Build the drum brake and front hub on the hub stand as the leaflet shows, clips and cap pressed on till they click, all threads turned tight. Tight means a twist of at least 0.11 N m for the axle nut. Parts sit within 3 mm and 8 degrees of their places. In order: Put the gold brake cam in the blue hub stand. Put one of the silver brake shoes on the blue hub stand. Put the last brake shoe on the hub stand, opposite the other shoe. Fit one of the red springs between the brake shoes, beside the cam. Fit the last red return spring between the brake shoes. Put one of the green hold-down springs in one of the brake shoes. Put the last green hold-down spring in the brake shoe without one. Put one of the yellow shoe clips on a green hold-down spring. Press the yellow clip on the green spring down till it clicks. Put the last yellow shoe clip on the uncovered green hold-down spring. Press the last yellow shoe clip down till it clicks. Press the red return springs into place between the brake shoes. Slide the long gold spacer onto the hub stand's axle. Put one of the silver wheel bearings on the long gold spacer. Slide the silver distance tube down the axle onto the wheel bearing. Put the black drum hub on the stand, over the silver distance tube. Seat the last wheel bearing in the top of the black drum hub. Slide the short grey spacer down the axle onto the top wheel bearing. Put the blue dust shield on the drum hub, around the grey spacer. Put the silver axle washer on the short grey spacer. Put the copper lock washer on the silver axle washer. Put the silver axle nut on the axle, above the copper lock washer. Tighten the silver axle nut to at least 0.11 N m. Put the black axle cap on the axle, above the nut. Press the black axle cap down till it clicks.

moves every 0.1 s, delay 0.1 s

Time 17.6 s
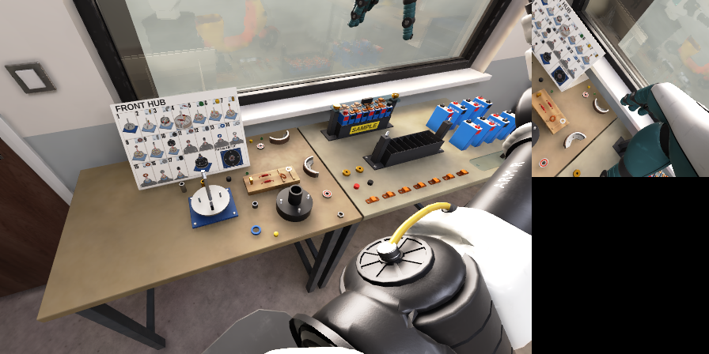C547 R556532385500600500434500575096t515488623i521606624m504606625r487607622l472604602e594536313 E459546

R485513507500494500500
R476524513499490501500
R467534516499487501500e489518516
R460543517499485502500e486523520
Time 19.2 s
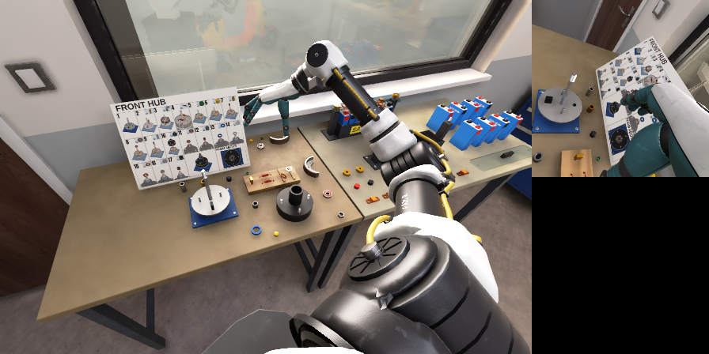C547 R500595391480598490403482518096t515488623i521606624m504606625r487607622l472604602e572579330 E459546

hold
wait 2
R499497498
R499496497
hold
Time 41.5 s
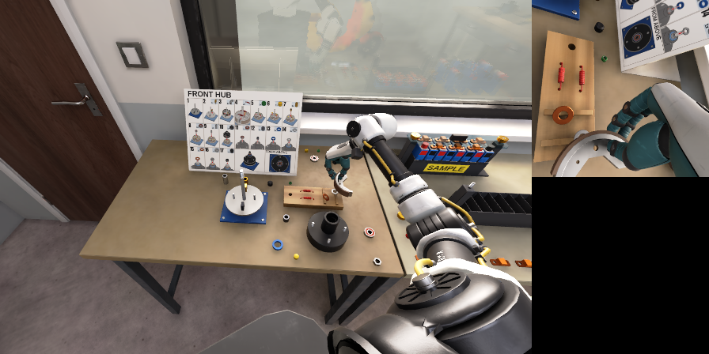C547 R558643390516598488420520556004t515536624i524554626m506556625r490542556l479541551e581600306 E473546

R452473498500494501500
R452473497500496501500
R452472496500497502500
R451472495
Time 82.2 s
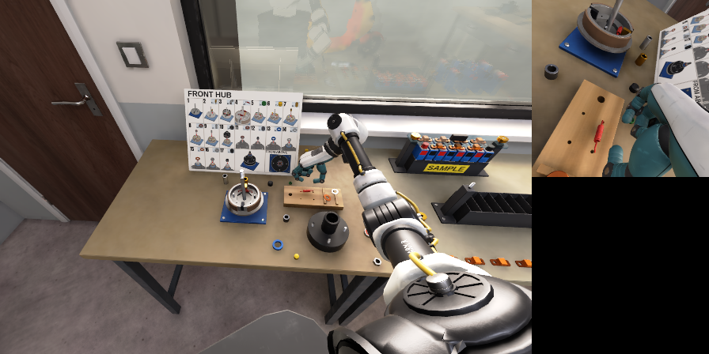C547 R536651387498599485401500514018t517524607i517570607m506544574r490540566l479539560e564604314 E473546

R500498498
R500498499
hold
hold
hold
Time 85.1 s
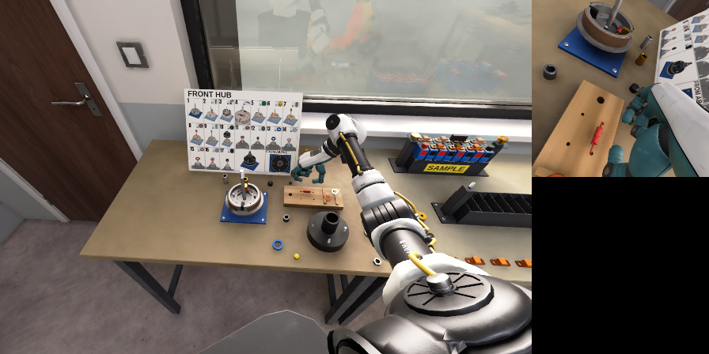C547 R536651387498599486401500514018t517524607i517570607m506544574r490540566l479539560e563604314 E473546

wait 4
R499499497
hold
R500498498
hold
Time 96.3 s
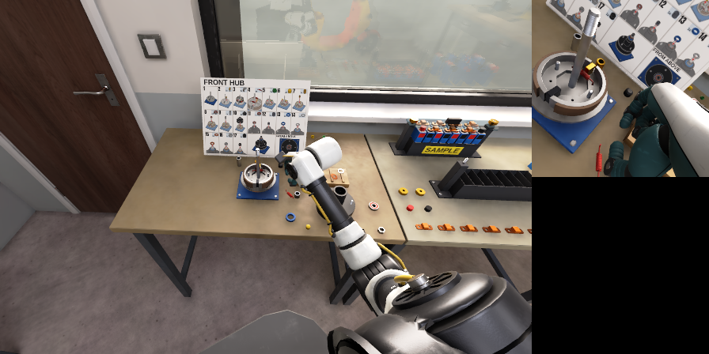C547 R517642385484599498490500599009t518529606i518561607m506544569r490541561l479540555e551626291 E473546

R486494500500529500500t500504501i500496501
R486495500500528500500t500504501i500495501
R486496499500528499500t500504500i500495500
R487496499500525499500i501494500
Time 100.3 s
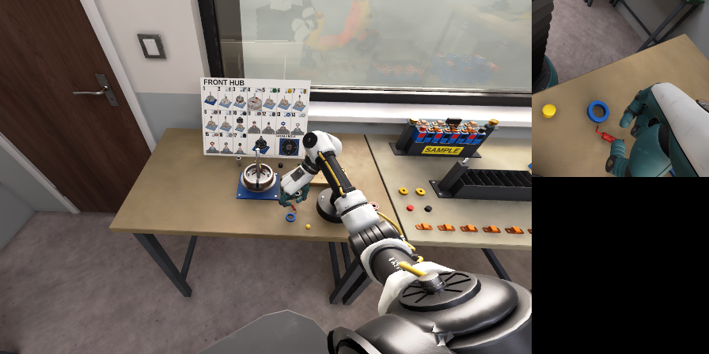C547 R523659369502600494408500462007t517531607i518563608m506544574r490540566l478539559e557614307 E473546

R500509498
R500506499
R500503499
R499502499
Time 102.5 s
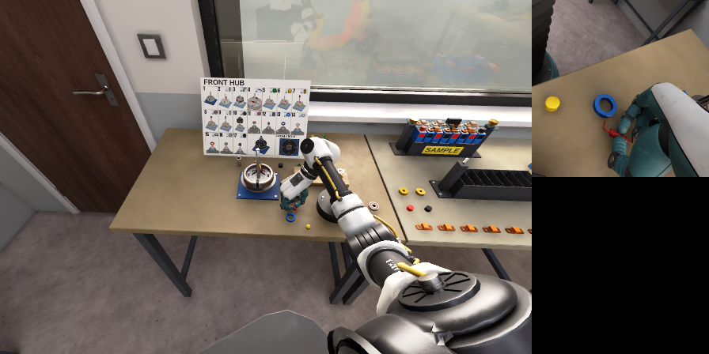C547 R523663369503600495408501462000t517535606i519554608m507544569r490541561l479540555e556615306 E473546

R500497499
R500493499
R500490499
R499489499
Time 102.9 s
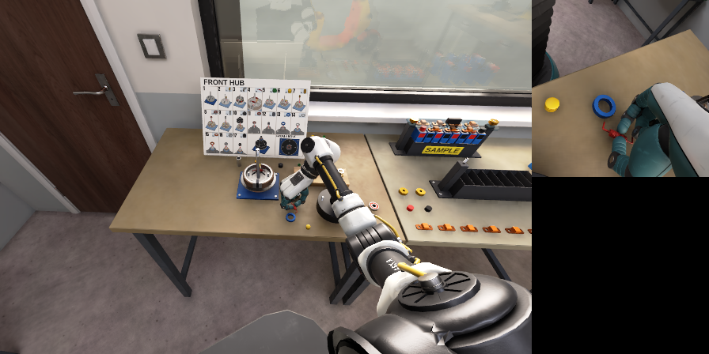C547 R523662369503600495408501462000t517535606i519554608m507544568r490541561l479540555e556615306 E473546

R499491499
R500494499
R500497499
hold
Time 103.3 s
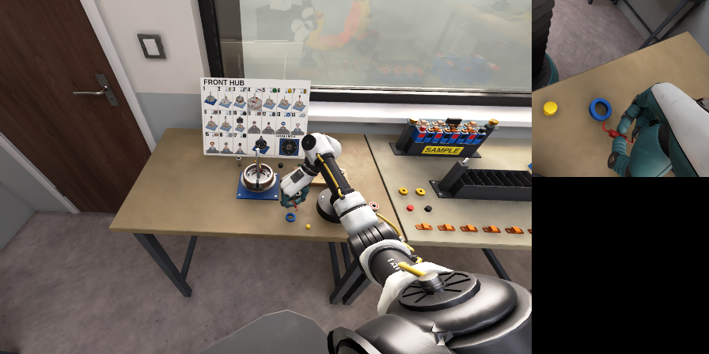C547 R523659369503600495408501462000t517535606i519554608m507544568r490541561l479540555e557614306 E473546

hold
R502487499500502500500
R505474499500504500500
R508461499500505501500
R509453499500506501500
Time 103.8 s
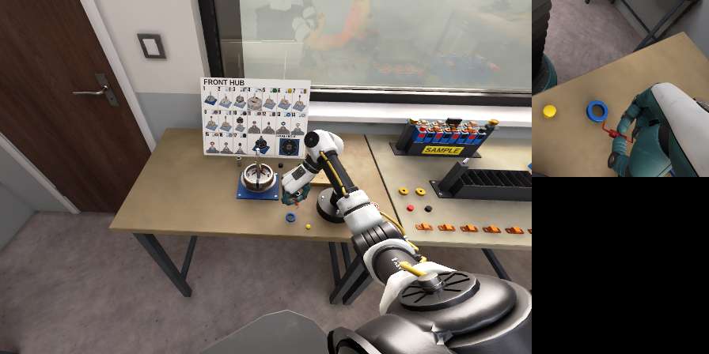C547 R524655369503600495407501464000t517535606i519554608m507544568r490541561l479540555e560613306 E473546

R509449499500507500500
R509448499500507500500
R509448500499507500500
R510448500499507500500
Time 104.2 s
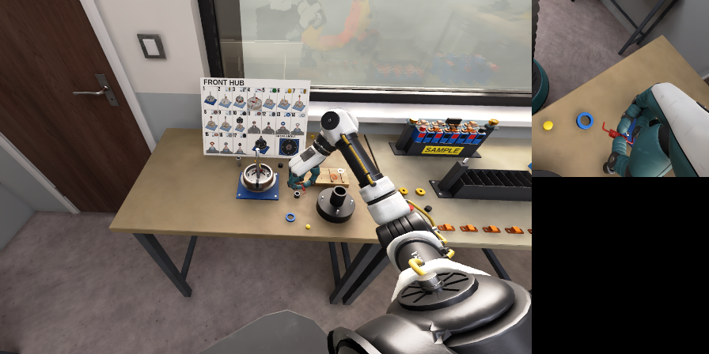C547 R528632369502600495403501474000t517535606i519554608m507544568r490541561l479540555e575603309 E473546

R511449500500507500500
R512452499500508500500
R512462499500508500500
R510473499500508501500
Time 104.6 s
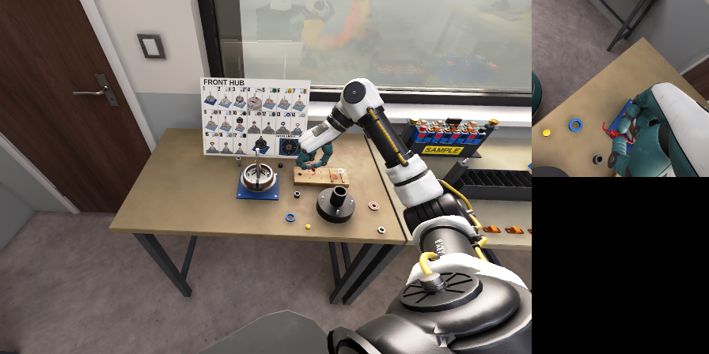C547 R532614369502600495401501484000t517535606i519554608m507544568r490541561l479540555e583594310 E473546

R506487499
R502494499
hold
hold
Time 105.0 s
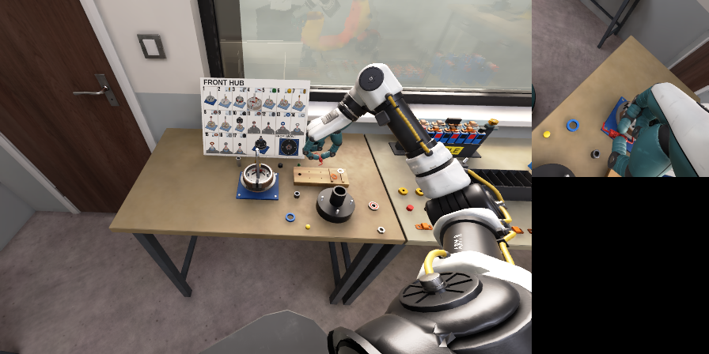C547 R535607369500600495400500491000t517535606i519554608m507544568r490541561l479540555e588587310 E473546

hold
hold
R500499500
hold
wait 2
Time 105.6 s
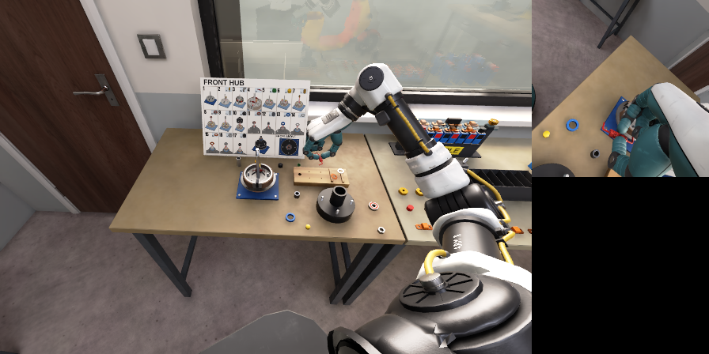C547 R536607370500600495400500491000t517535606i519554608m507544568r490541561l479540555e588587310 E473546

B500499503
B502495513
B504490528
B506486543
B508482555
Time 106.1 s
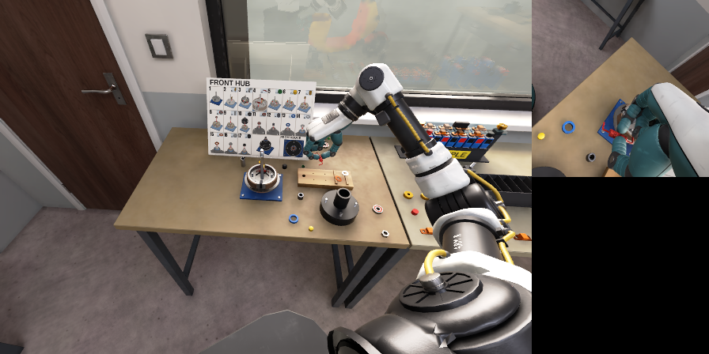C547 R536607370500600495400500491000t517535606i519554608m507544568r490541561l479540555e589587311 E473546

B510478564
B511476570
B511476574
B511476574
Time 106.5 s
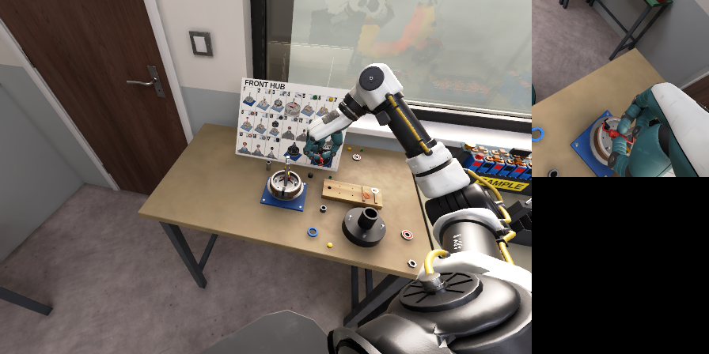C547 R536607370500600495400500491000t517535606i519554608m507544568r490541561l479540555e588587310 E473546

B511477570
R498498499 B510479563
B508483553
B506486542
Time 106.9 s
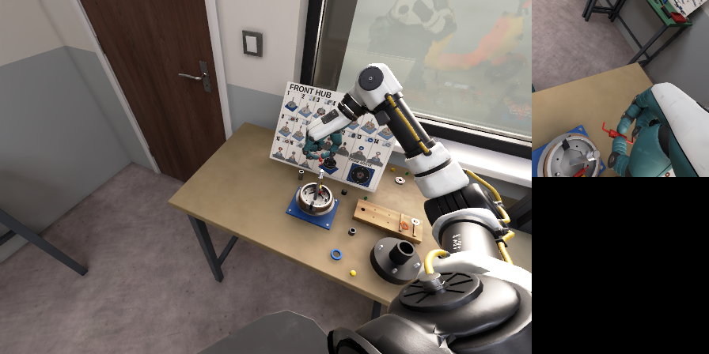C547 R535607370500600494400500491000t517535606i519554608m507544568r490541561l479540555e586588312 E473546

B503491527
B501496512
hold
hold
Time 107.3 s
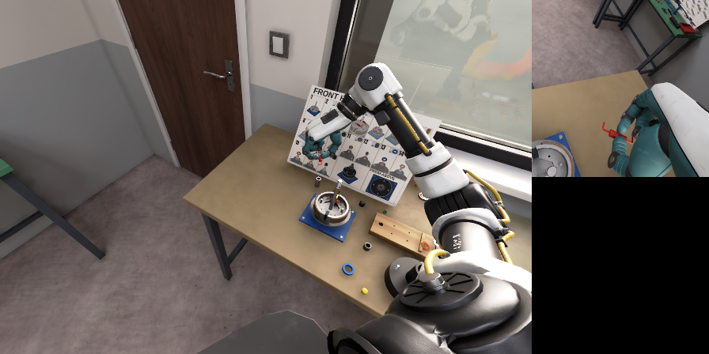C547 R535607369500600495400500491000t517535606i519554608m507544568r490541561l479540555e588587309 E473546

R499499499500501500500
hold
hold
R500498500
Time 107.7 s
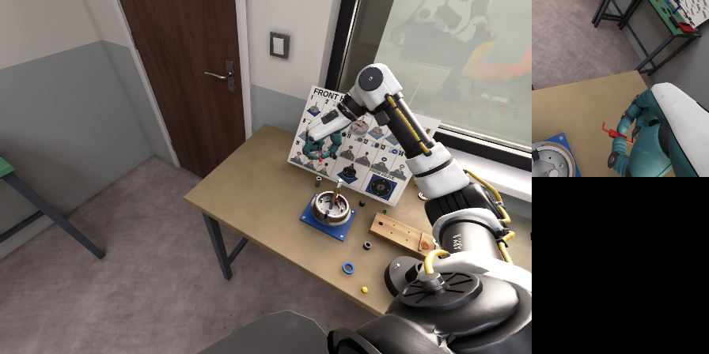C547 R535607370500600495400500491000t517535606i519554608m507544568r490541561l479540555e588588310 E473546

hold
hold
hold
B498499500
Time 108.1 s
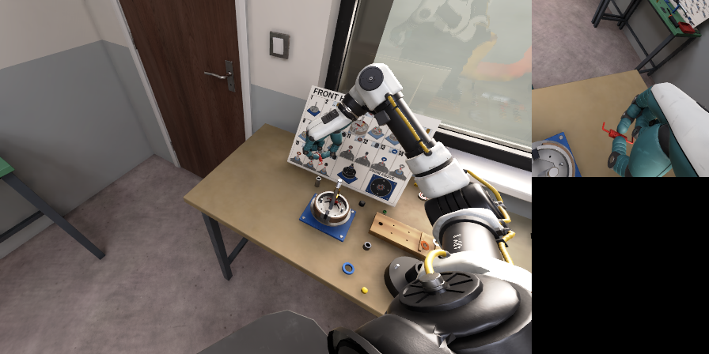C547 R535607370500600495400500491000t517535606i519554608m507544568r490541561l479540555e588587310 E473546

B490495498
B481491496
B477489495
R504497495 B480490495
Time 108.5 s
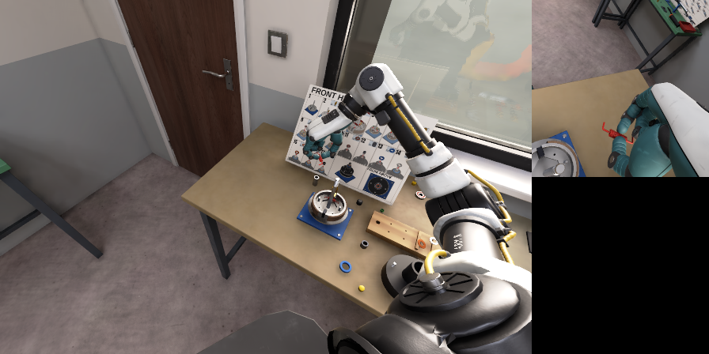C547 R536607369501600494400500491000t517535606i519554608m507544568r490541561l479540555e592587307 E473546

B488494497
hold
hold
hold
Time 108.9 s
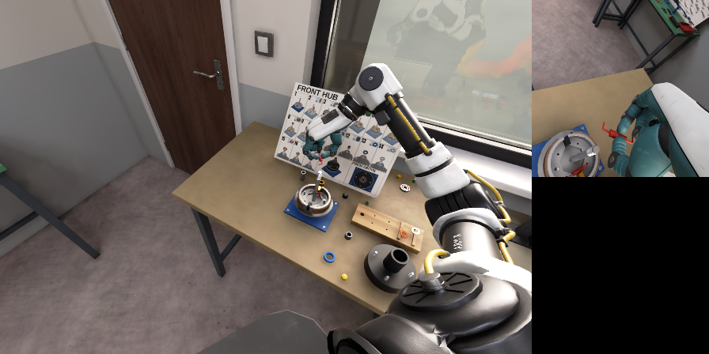C547 R535607370500600495400500491000t517535606i519554608m507544568r490541561l479540555e585588312 E473546

hold
hold
hold
hold
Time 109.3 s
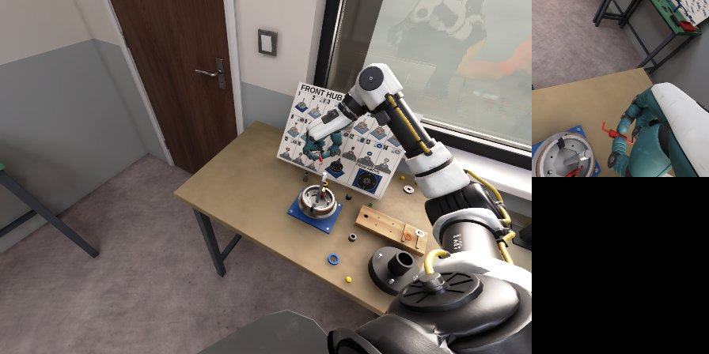C547 R536607370500600494400500491000t517535606i519554608m507544568r490541561l479540555e589587309 E473546

hold
hold
Rt501502500i501497498
R504500498500498500500
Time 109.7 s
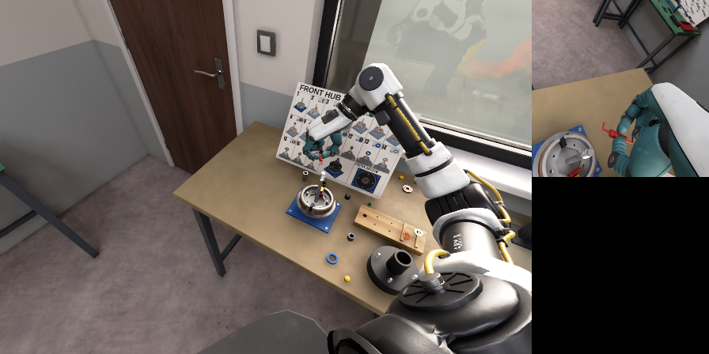C547 R535607370500600495400500491000t517535606i519554608m507544568r490541561l479540555e588587310 E473546

R516506495500492500500
R529512491500486500500
R540520487500481500500
R545524485500479500500
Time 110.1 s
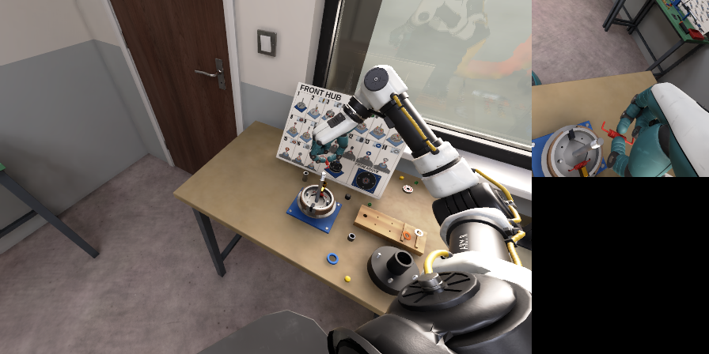C547 R542610368501600495402500481000t518534607i519554607m507544568r490541561l479540555e592585308 E473546

R546526484500479500500
R547527483500479499500
R546527483500480499500
R546527484500481499500
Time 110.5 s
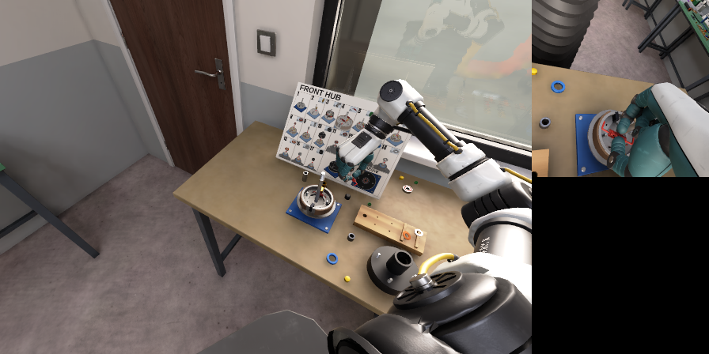C547 R561622362502600495412500452000t518534607i519554607m507544568r490541561l479540555e599579303 E473546

R546527484500483500500
R545527484500484500500
R546528483500485499500
R545528483500487499500
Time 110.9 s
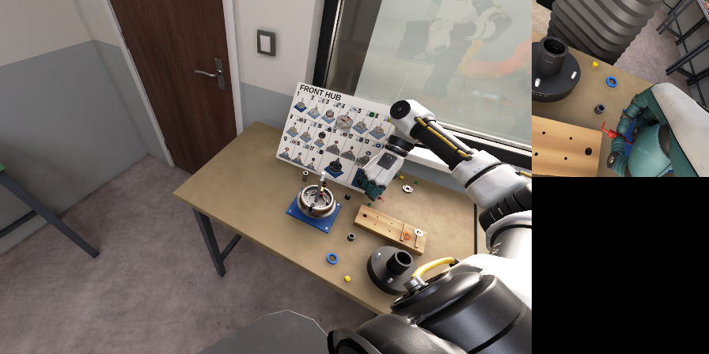C547 R581634356503600496427500432000t518534607i519554607m507544568r490541561l479540555e602577299 E473546

R545528483500489499500t500503498i500498499
R542526485500491499500
R533520488500494499500
R521512491500496499500
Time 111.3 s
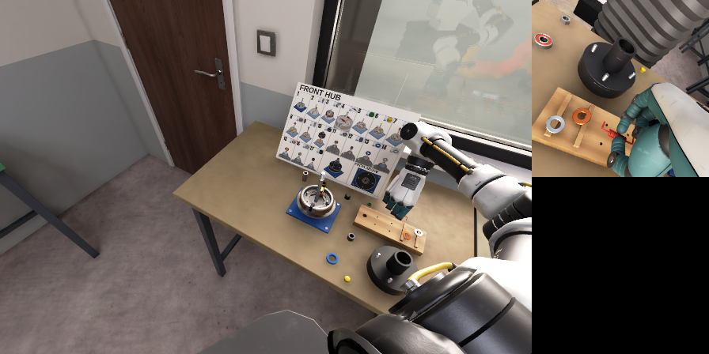C547 R602648349504600497440500420000t518534607i519554608m507544568r490541561l479540555e602580297 E473546

R509505495
hold
R498498499
hold
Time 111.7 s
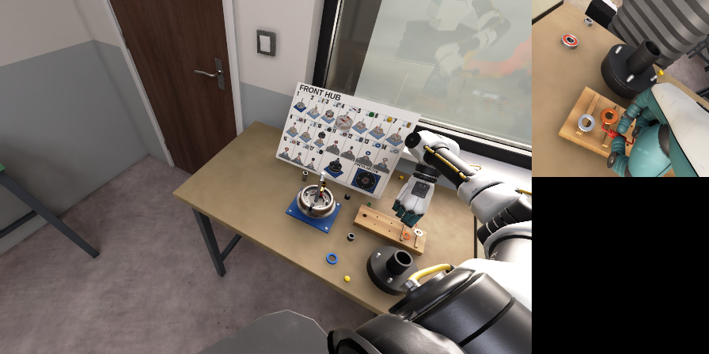C547 R606650348505600497442500419000t518534607i519554608m507544568r490541561l479540555e602582297 E473546

hold
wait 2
R498497498
hold
hold
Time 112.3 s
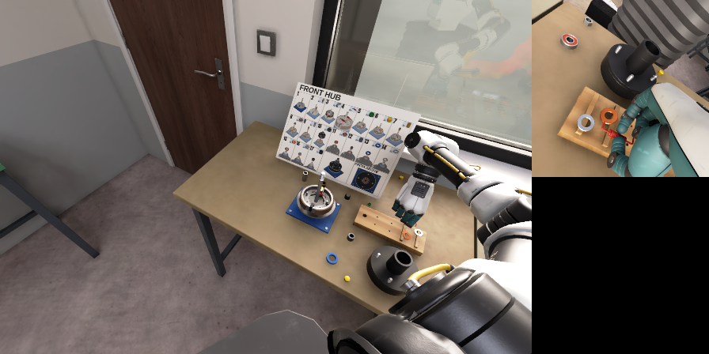C547 R606650348505600497442500419000t518534607i519554608m507544568r490541561l479540555e602581296 E473546

hold
R499503499
R499509498
R498511498
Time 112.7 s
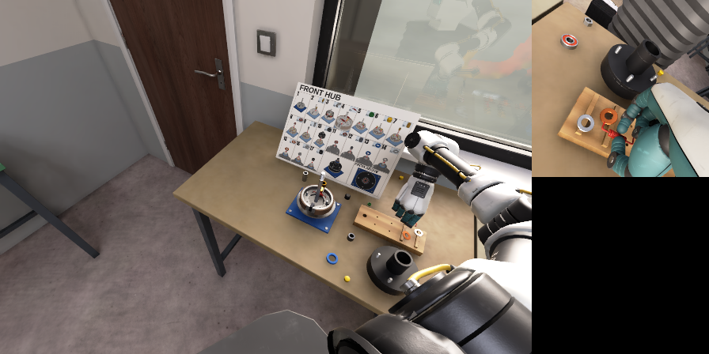C547 R606651348505600497442500419000t518534607i519554608m507544568r490541561l479540555e602582297 E473546

R498510498
R498506498
R499503498
hold
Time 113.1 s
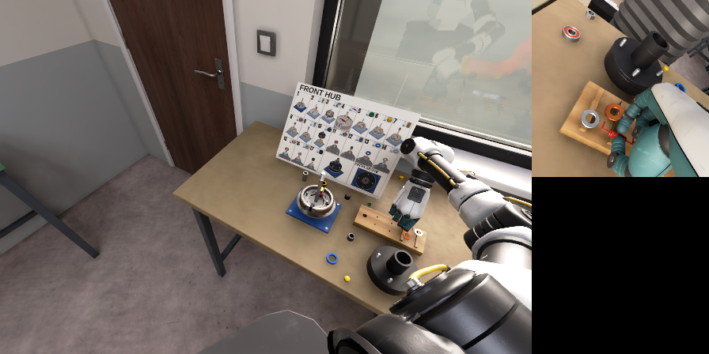C547 R606656347505600497442500419000t518534607i519554608m507544568r490541561l479540555e599586297 E473546

R499499498i500499500
Rt500501500
Rt500499500i500501500
R498498499t500496500i500503499
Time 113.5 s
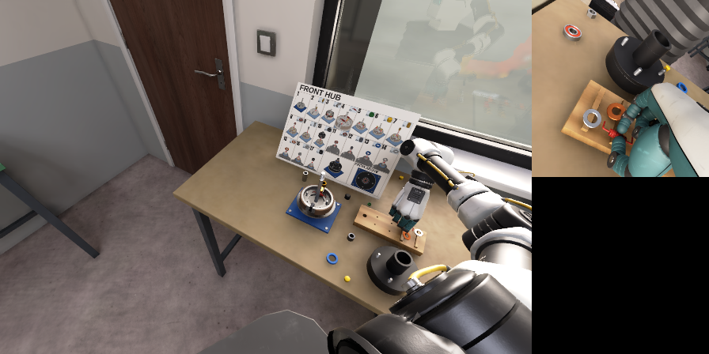C547 R606656347505600497442500419000t518535607i519554608m507544568r490541561l479540555e599587297 E473546

Rt500494500i499506499
Rt500496500i499508500m500500502r500500502l500500502
Rt500499500r500499503l500499503
Rm500500502r500499503
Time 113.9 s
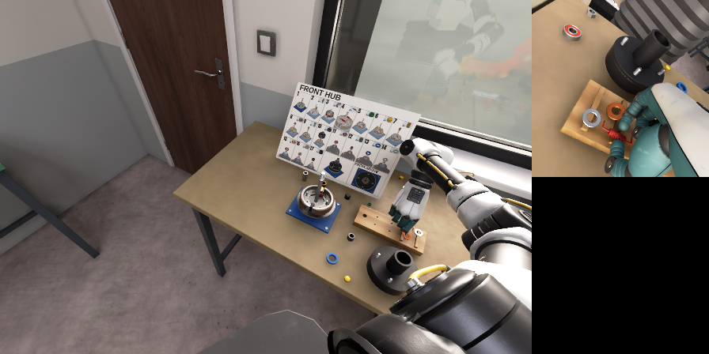C547 R606656347505600497442500419008t518529607i518561607m507544569r490541562l478540556e599587297 E473546

Rm500500504r500500502l501499502
Ri500501500r500500502
Rl500500501
Rl500500501
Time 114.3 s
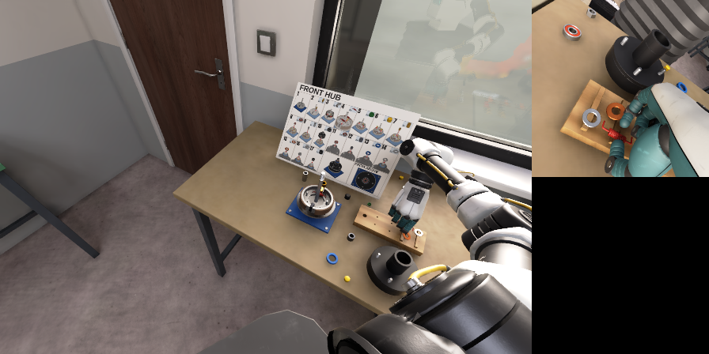C547 R606656347505600497442500419008t518530607i518563608m507544573r490540565l479539558e599587297 E473546

hold
R499497498
R499492498
R499487499
R499485499
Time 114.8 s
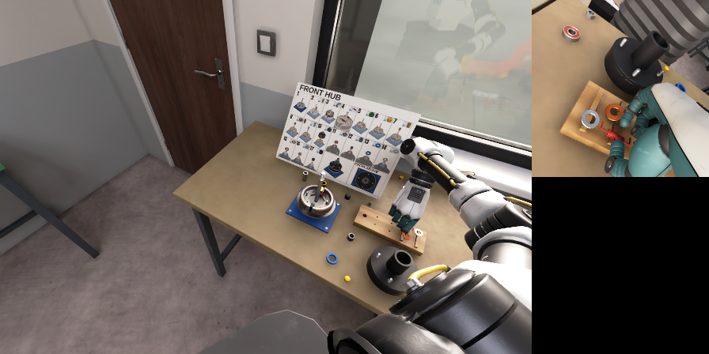C547 R606654347505600497442501418009t518530607i518564608m507544574r490540566l479539559e600585296 E473546

R496486500t499494500i499506500
R494488502t497483504i497517504
R492489504
R490490505t498489503
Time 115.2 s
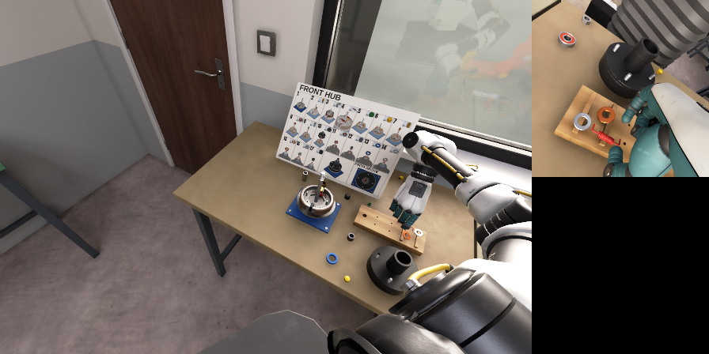C547 R605650348505600497442501419025t516519609i516575610m507544574r490540566l479539559e601582297 E473546

R489491505t500496501
R490491504
R491491504
R494494502
